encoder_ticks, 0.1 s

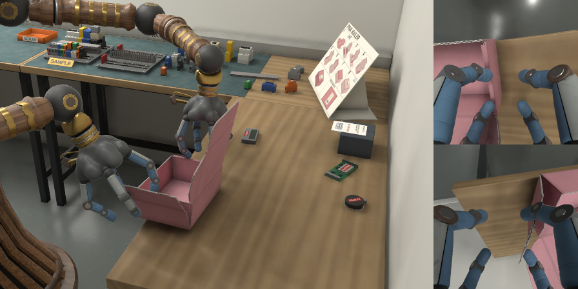R joints 58 83 -92 121 59 -74 27, 711 -224 994, 48 9 -87, 67 61 43, 95, tips 0 -54 179, 53 -6 178, 1 60 179, -55 0 179. L joints 35 83 -90 84 89 -83 -5, 771 139 945, -1 -16 -99, -61 79 -12, 68, tips 0 43 179, 45 1 179, 0 -45 179, -44 1 179. Torso joints 314. Base. Camera 1182 -1114 1707, -25 84 -49, 96 30 2
2712,2995,997,3426,2724,1206,2356,95,0,-54,179,53,-6,178,1,60,179,-55,0,179,2452,2990,1026,3000,3063,1105,1992,68,0,43,179,45,1,179,0,-45,179,-44,1,179,314,0,0,2048

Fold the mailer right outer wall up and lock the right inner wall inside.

2659,2995,1022,3333,2851,1187,2300,82,0,-54,179,55,2,178,-1,53,179,-55,0,179,2444,2987,1014,2995,3053,1105,1993,78,0,43,179,49,0,181,3,-54,182,-44,1,179,313,0,0,2048
